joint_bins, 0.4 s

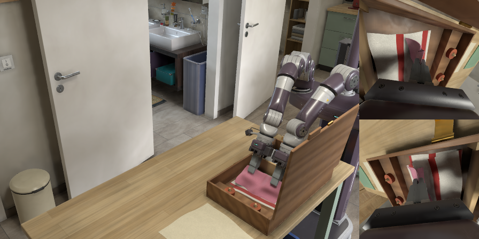R joints -18 59 8 62 -19 26 -56, 669 -28 80, 46 0 -89, -89 0 -46, 3. L joints -12 58 5 70 -16 21 -65, 669 80 80, 46 0 -89, 89 -1 46, 3. Torso joints 771. Base. Camera 1703 627 953, -61 -64 -47, -72 69 0

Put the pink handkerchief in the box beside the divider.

129 131 126 128 147 140 111 5 128 130 127 129 142 138 115 15 128 128 128 128
